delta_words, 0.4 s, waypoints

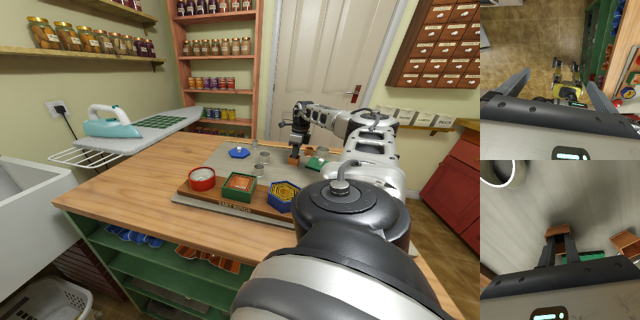R 242 342 622, -1 100 -1, 53 2 85, 19. L -367 -71 -69, 0 100 0, 51 0 86, 110. Base. Head -59 30. Camera 385, 0 49 87, 100 0 0

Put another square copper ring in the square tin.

R left 8 up 48 near 8 tipaway 0 open 1 L right 0 B500500500 E500500
